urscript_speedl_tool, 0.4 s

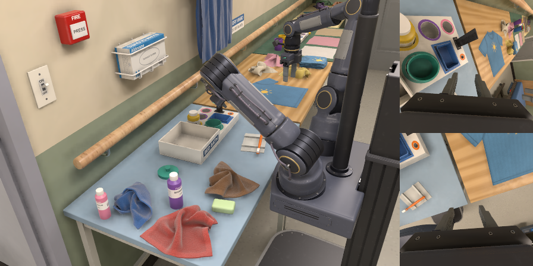R 387 607 1530, 0 100 0, 67 0 74, 58. L 96 668 1423, 27 70 66, 68 -63 39, 40. Base. Camera 830, -2 50 86, 100 4 0

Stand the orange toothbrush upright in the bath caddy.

speedl(in_tool([0.000, 0.000, 0.000, 0.00, 0.00, 0.00]), a=5) # right
rq_move(121) # right
speedl(in_tool([-0.059, 0.004, -0.028, 0.03, 0.03, -0.70]), a=5) # left
rq_move(169) # left
set_base([0.000, 0.000, 0.000])
